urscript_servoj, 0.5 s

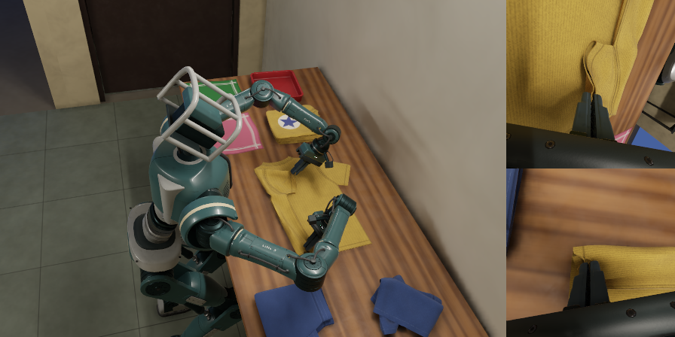R joints 90 45 -95 97 -69 102 -146, 386 -215 39, -46 -1 -89, -30 94 15, 2. L joints 103 16 -120 66 -43 100 -50, 448 121 54, -60 0 -80, -80 0 60, 3. Torso joints 254. Base. Camera -114 -1090 1384, 22 67 -71, 96 -26 5
servoj([1.5780, 0.7926, -1.6631, 1.6975, -1.1979, 1.7866, -2.5547]) # right
rq_move(250) # right
servoj([1.7962, 0.2843, -2.1010, 1.1442, -0.7459, 1.7452, -0.8684]) # left
rq_move(248) # left
set_torso([0.254])
set_base([0.000, 0.000, 0.0000])

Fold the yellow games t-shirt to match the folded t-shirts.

servoj([1.5633, 0.7699, -1.6668, 1.6448, -1.1854, 1.8028, -2.5826]) # right
rq_move(255) # right
servoj([1.7114, 0.2018, -2.1073, 0.9392, -0.7444, 1.8344, -0.9488]) # left
rq_move(243) # left
